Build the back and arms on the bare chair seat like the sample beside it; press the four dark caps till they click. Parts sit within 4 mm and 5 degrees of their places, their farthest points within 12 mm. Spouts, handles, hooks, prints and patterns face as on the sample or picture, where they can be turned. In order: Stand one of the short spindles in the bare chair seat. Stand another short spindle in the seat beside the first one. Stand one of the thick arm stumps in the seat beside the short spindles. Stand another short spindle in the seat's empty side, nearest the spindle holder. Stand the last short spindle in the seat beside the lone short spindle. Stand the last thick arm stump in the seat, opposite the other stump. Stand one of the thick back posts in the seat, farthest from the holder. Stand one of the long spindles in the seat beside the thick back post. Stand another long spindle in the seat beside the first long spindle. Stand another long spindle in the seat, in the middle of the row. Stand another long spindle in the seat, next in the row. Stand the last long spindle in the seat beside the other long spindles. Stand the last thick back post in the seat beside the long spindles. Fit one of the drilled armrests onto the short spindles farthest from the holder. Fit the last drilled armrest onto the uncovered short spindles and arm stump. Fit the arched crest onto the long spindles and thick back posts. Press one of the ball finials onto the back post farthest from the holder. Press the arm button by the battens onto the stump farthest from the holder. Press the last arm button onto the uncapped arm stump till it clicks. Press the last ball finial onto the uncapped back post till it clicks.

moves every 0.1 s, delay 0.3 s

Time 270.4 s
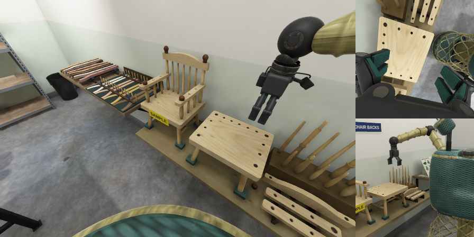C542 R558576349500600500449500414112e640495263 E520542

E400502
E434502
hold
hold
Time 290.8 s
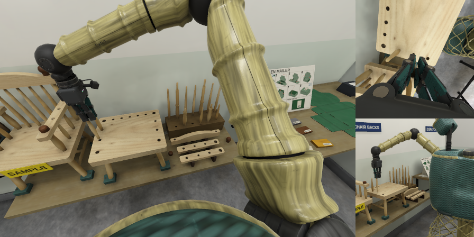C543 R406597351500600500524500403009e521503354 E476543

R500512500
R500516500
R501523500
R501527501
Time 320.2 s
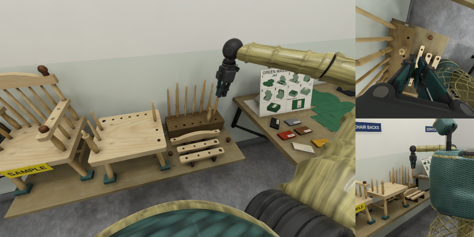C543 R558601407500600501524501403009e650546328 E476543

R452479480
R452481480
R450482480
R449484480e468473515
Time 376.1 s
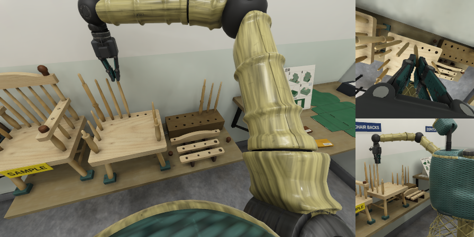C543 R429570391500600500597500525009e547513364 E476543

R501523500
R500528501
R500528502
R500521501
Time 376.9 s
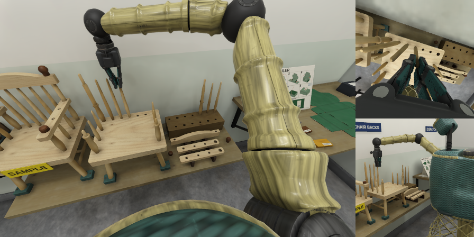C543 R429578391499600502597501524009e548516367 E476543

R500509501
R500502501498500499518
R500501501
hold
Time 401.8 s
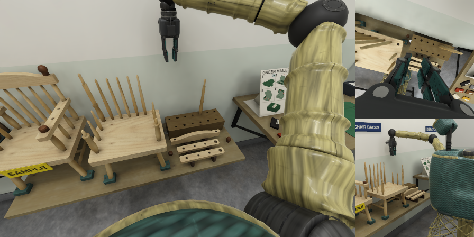C543 R497557417500600500597500524027e601521356 E476543

R546520520
R545521520
R544525520
R541529518
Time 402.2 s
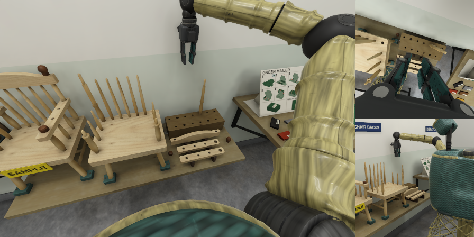C543 R518565426500600500597500524027e614528353 E476543

R535533515
R528536512
R517531507
R507523503
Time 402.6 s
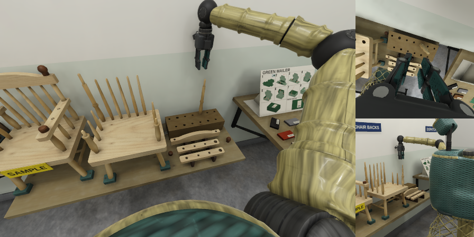C543 R537577435500600500597500524027e623537350 E476543

R501513500
R499507499
hold
hold
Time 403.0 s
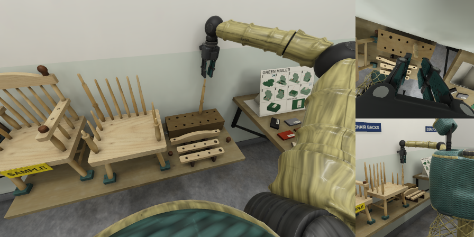C543 R544590438500600500597500523027e626541350 E476543

R498499499500499500500
hold
hold
hold
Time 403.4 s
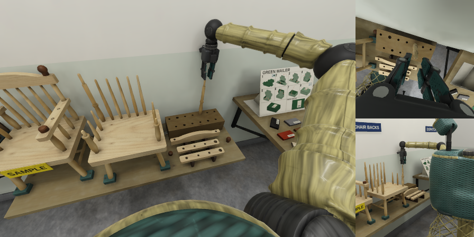C543 R544591438500600500597500524027e626541350 E476543

hold
hold
R499499499
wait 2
R499510499
R499521499
R500527500
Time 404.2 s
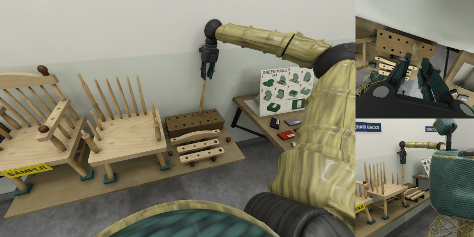C543 R544591438500600500597500524027e626541350 E476543

R500526500500501500500
R500521499
R500515499
R500507499
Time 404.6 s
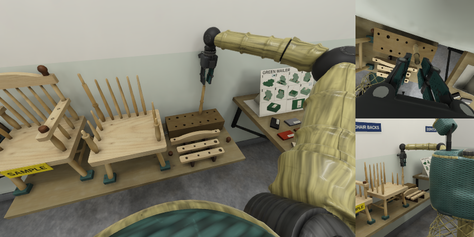C543 R544602438500600500597500524027e627545350 E476543

hold
R499499499
R499499500500500500473
hold
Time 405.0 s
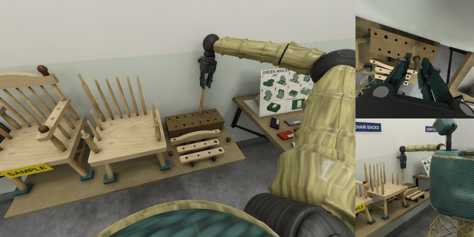C543 R544606438500600500597500523027e627546351 E476543

hold
hold
R499498499
R499489499
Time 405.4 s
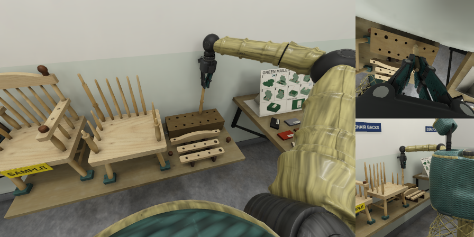C543 R544606438500600500597500523011e627546351 E476543

R499478499
R497466498
R493458497
R484455493
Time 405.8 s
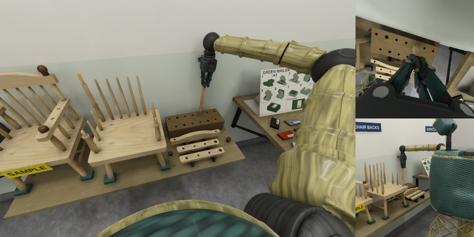C543 R544601438500600500597500524011e627544350 E476543

R475457488e487483503
R468461485e484484505
R464466483
R463468482
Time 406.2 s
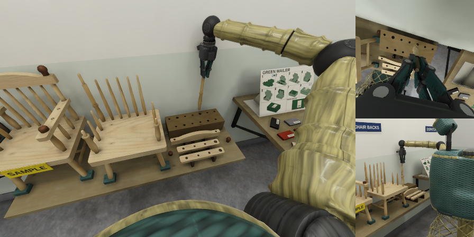C543 R537583435500600500597500524011e623537351 E476543

R461470481
R460472481
R460473481
R459475480
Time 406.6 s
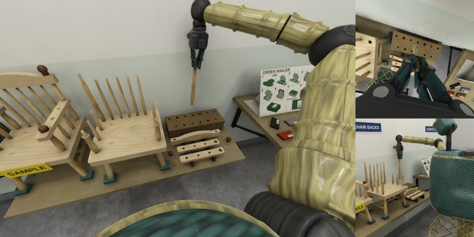C543 R521568427500600500597500524011e614529353 E476543

R457476479
R456478479
R456480479
R456482479
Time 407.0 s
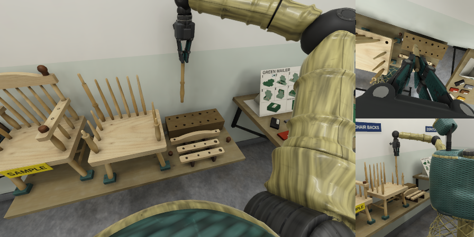C543 R503557418500600500597500524011e603520355 E476543

R456485479
R455493478
R455502478
R460514481
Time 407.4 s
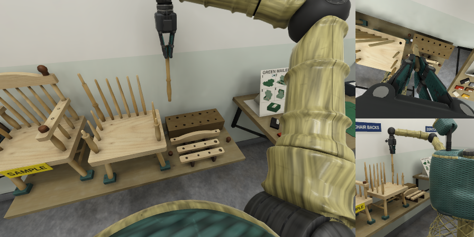C543 R484550409500600500597500524011e590513356 E476543

R468523484
R482524490
R493519496
R499512499
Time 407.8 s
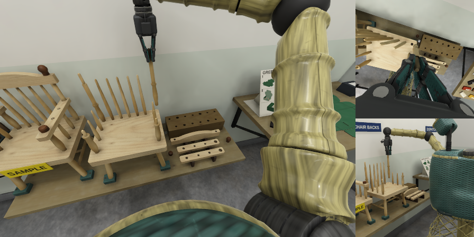C543 R466555401501600500597500524011e579511359 E476543

R500507500
R500503500
hold
hold
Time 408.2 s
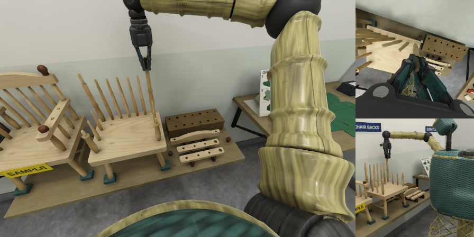C543 R464561400500600500597500524011e578513360 E476543

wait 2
R500503499
R500507499
R500508500
R500508500
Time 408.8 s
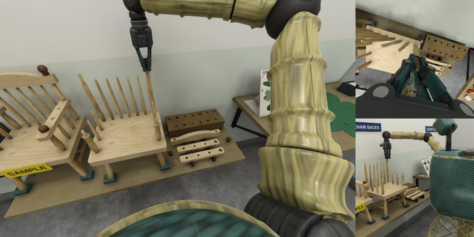C543 R465562400500600500597500524011e578513360 E476543

R500510500
R500512500
R500516500
R499524501
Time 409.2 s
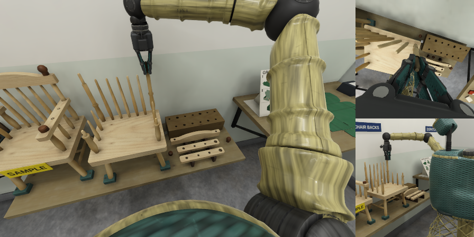C543 R465566400500600500597500524011e579514361 E476543

R500528501
R500530502
R500524501
hold
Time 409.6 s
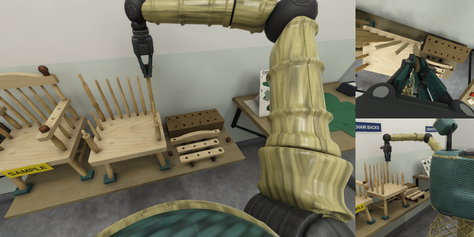C543 R464571400499600502597500524011e579516362 E476543

R499501501500500500500
hold
hold
hold
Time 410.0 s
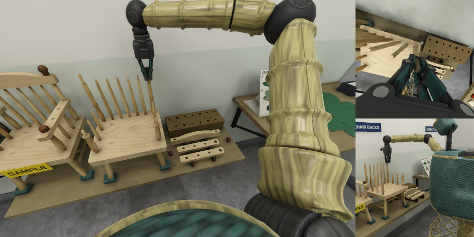C543 R464573400499600501597500524011e580517363 E476543

hold
hold
R500502499500500500516
hold
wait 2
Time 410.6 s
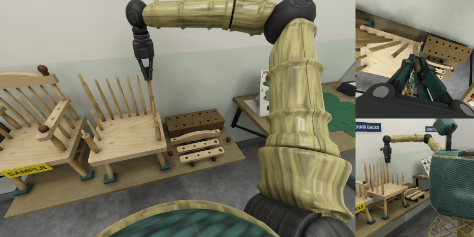C543 R464573400499600501597500523011e580517362 E476543

R499498499
R499488498
R499477499
R500464500500501500500
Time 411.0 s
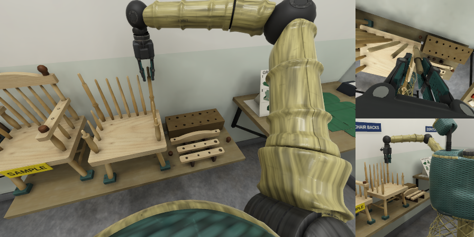C543 R464573400499600501597500523027e580517362 E476543

R502457498500503500500
R509461489500507500500
R518472481500511500500
R527488474500514500500
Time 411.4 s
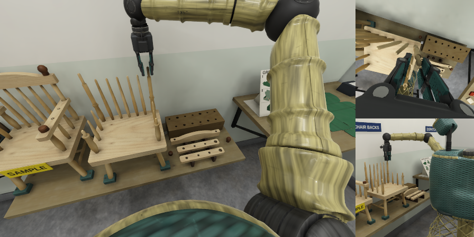C543 R465561400499600501597501522027e579511359 E476543

R532505469500515500525
R532520468499516500500
R529531470499517500500
R526538473499517499500
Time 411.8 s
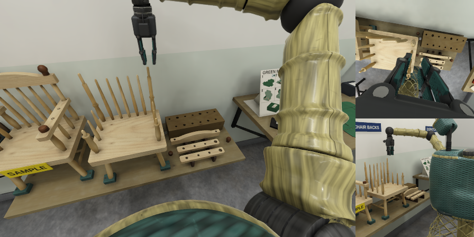C543 R474552391499600502600501505027e591508353 E476543

R524542475499517499500
R522543477499516500500
R520545479499516500500
R519546481499517500500
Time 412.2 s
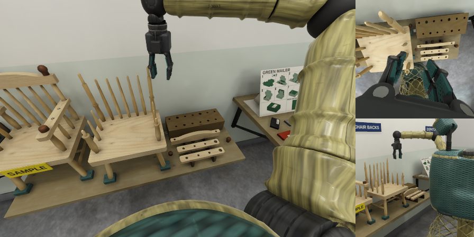C543 R486566378500600502598500479052e605512349 E476543

R518547481499517500500
R517547482500516500500
R515547483500516500500
R514547484499517500500
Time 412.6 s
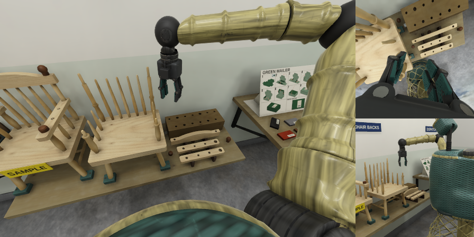C543 R495587369500600501589501455052e615519348 E476543

R514549485499517500500
R514549486500516500500
R514549486500516500500e507519504
R513549486500516500500e505522506
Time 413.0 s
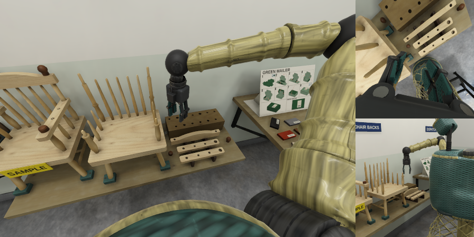C543 R502608362500600500574500433052e620526348 E476543

R512550487500516500500
R511550488500517500500
R510550489500517500500
R509549490500516500500
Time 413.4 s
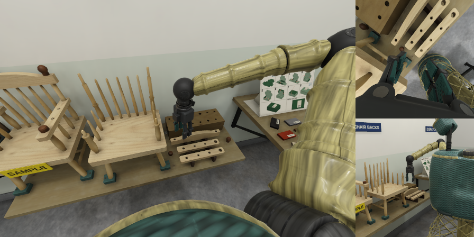C543 R508631356500600500555500417052e622535351 E476543

R508545491500514500500e496522510
R505535494500511500500
R502524497500507500500
R500514499500503500500
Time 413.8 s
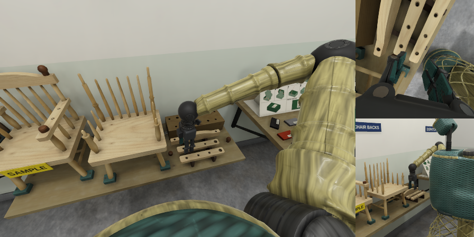C543 R513653352500600500533500406052e620544355 E476543

R500507500
hold
R500500500
hold
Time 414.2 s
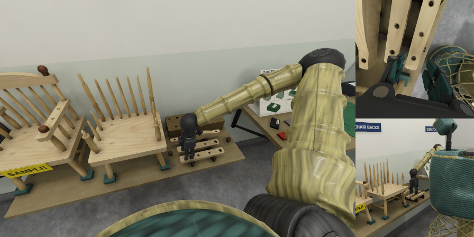C543 R514663351500600500524500403052e619547357 E476543

hold
R500509500
R500519501
R499523502
R499522501
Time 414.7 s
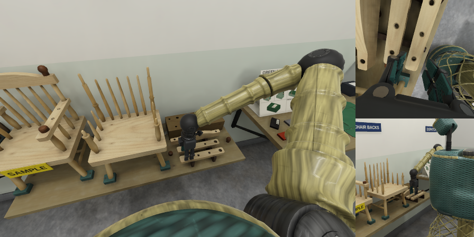C543 R514664351500600500524500403052e618548358 E476543

R500519500
R500515499
R500509500
R500503500
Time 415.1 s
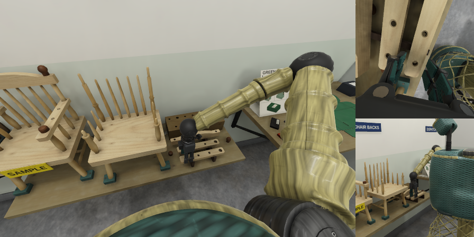C543 R514674351500600500524500403052e614552361 E476543

hold
R500499499501500500460
R500499500501500500460
R500499500500500500460
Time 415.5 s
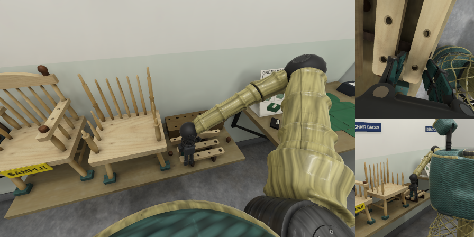C543 R514677351500600500524500403052e613553362 E476543

R500500500500500500490
R500498500500500500490
R499488500500500500490e505497496
R499476500e510492492
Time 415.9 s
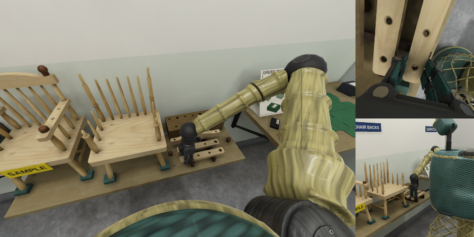C543 R514677351500600500524500403040e614553362 E476543

R499463499500498500500e513484488
R497454498500494499500e510478488
R493449497500490499500e508475488
R489447496500488499500e503474490
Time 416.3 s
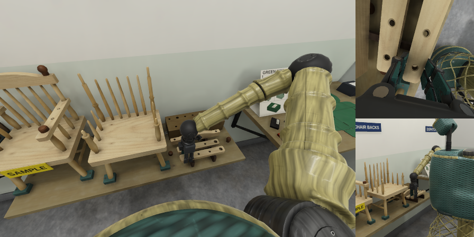C543 R514670351499600500525501403040e618549358 E476543

R486446494500486499500
R482447493499486499500
R479449492499486500500
R477450492500486500500
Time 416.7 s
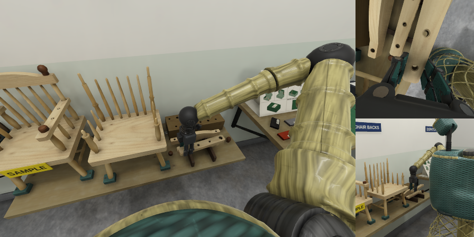C543 R510647350500600501539501408040e620538353 E476543

R475450491500486499500
R473451491500486499500e480474500
R472452491500486500500
R472454491500486500500
